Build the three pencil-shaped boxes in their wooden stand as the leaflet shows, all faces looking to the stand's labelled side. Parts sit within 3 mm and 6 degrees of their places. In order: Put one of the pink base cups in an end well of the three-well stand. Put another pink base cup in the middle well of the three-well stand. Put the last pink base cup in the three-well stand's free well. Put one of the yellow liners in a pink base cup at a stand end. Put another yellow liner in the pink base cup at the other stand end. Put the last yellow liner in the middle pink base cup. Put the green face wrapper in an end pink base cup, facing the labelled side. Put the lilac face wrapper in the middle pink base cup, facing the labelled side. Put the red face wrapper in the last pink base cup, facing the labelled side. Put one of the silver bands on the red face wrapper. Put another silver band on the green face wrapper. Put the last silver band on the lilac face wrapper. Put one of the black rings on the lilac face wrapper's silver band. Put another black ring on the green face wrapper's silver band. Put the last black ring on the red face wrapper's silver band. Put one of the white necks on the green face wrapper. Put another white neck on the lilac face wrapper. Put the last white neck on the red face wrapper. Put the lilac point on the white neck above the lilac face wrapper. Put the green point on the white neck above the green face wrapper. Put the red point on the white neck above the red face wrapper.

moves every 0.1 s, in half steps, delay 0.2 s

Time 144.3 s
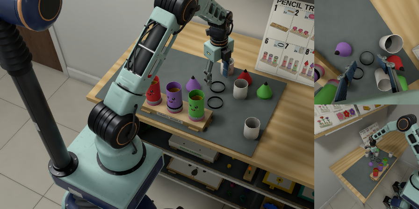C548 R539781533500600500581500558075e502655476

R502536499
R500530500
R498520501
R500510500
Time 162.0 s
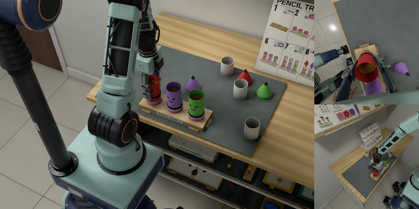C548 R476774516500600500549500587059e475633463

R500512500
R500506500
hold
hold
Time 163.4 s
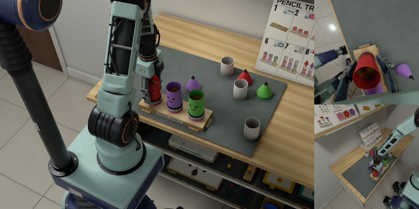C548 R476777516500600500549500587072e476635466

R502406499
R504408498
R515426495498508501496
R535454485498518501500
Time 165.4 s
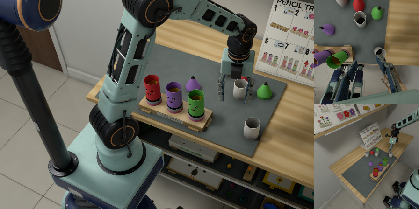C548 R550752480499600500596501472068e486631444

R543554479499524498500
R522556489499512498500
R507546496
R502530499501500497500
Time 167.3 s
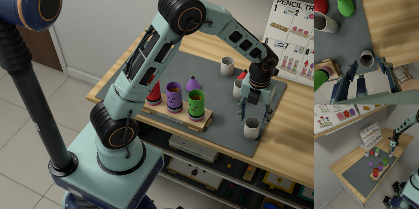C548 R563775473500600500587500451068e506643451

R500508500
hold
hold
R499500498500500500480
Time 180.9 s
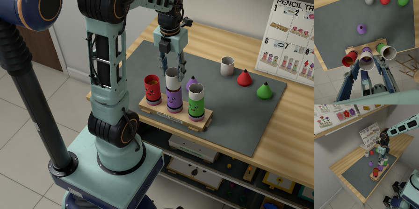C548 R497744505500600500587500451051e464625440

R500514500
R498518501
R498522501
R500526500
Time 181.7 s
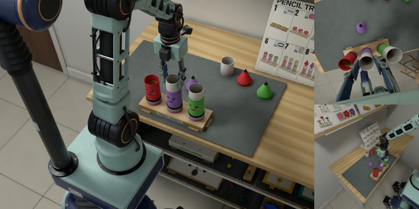C548 R496752505500600500587500451051e466626444

R500502500
hold
hold
R500500500
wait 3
R500500500500500500513
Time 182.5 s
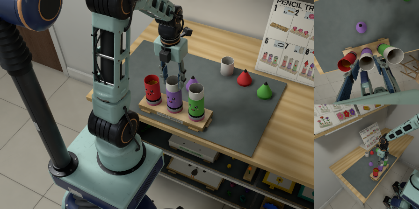C548 R496753505500600500587500451051e467626445

hold
hold
hold
R500496500
R501484502
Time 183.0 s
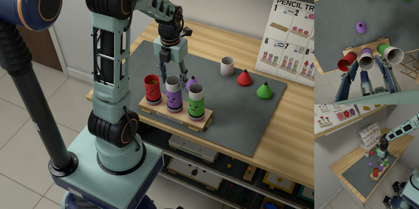C548 R496753505500600500587500451064e467626445

R504466503
R507448505
R515446513500500500504
R533464531
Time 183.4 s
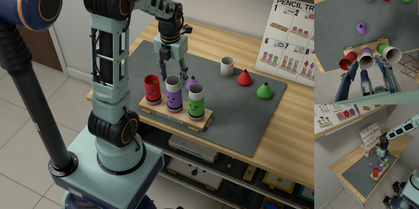C548 R497750505500600500587500451064e466625443

R551488549
R567500563500500500500
R577502571502500499500
R578502573504500498500
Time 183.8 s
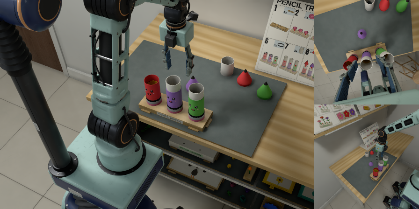C548 R503742511500600500587500451068e468626445

R579500575
R579500575503500496500
R582502575
R581508574504500498500
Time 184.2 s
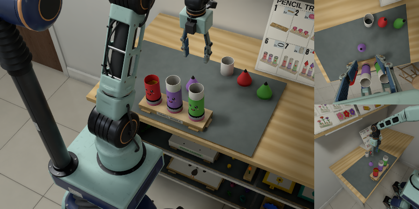C548 R520742526500600501587500451068e479633459

R578520573505500497500
R573540567
R562560558
R551578549504500498500
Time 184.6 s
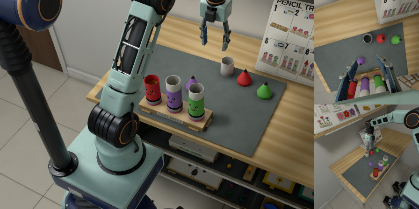C548 R538743542501600502587500451068e490644472

R536584536
R521572521
R510552511
R502530504
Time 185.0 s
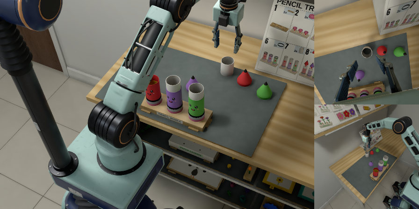C548 R549758552501600503587500451068e500660483

R498516501
hold
R500504500
hold
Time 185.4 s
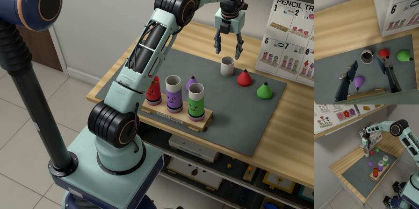C548 R551766554502600504587500451068e502664485

hold
hold
R500506500
R502514499
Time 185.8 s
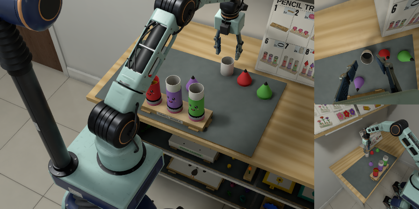C548 R551767554502600504587500451068e502664485

R502528499
R502540499
R501544502
R500540500
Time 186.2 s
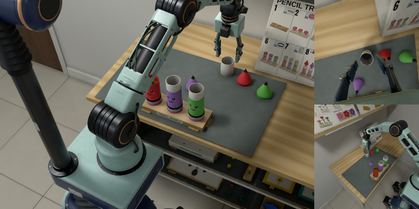C548 R551771554502600504587500451068e502665486

R500528500
R500516500
R500508500
hold
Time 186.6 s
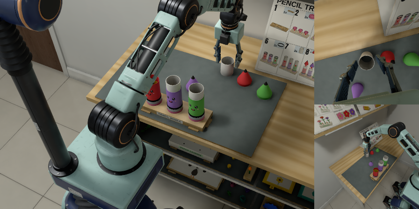C548 R551779554502600504587500451068e504669488

R500500500
R500498500500500500480
hold
R500500500
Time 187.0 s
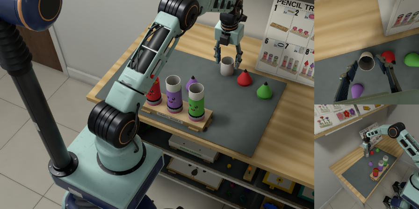C548 R551779554502600504587500451068e504669488

hold
hold
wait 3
R497488499
R491470495
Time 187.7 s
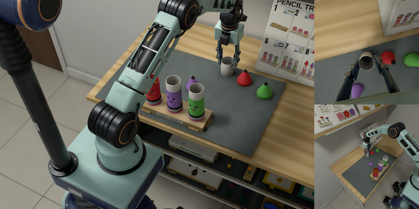C548 R551779554502600504587500451051e504669488

R476440487
R458416478
R443408470
R431414465
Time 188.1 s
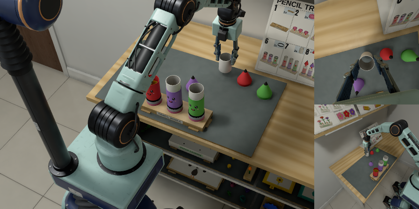C548 R548770552502600504587500450051e501664486

R429422464
R428420462
R424426459498500501500
R421438457
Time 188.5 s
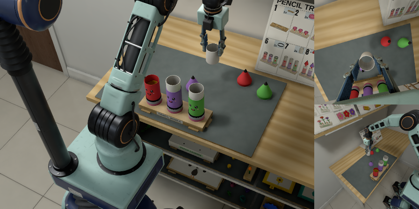C548 R533752545503600505587500450051e490647475

R410458453
R404478449
R401492449
R403498448
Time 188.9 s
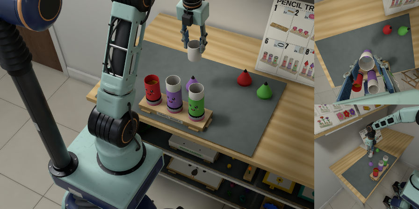C548 R514740535503600505587500450051e478634463

R400500447
R403500448
R408500450
R419500458
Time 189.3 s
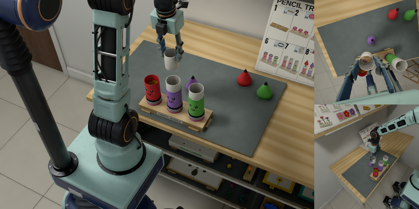C548 R493740524503600505587500450051e467627450

R444502472
R466504481
R487508491
R496510500
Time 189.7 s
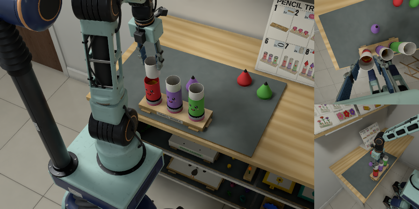C548 R478740516503600505587500450051e460624440

R498510501
R500506500
hold
hold
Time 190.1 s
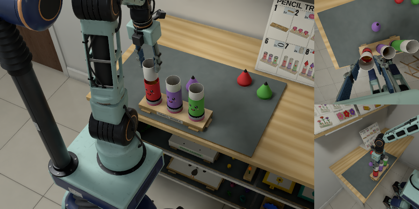C548 R476742515502600504587500450051e460624440

R500502500
hold
hold
hold
hold
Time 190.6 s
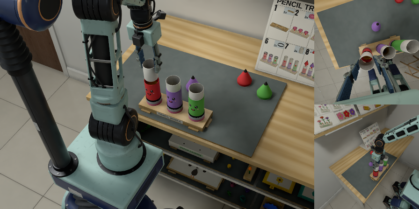C548 R476742515502600504587500450051e460625440

R500506500
R500512500
R500514500
R500512500
R500512500
R500512500
